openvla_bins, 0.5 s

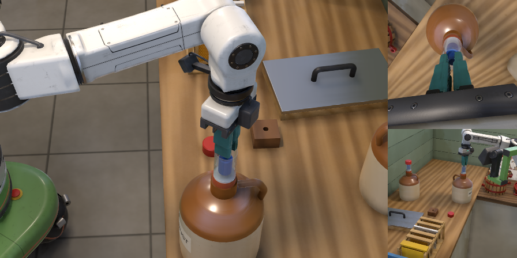R 54 28 1079, -1 68 73, 53 -61 58, 10. Camera 1115, 1 -68 -73

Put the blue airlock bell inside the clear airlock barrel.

128 129 129 128 128 128 72
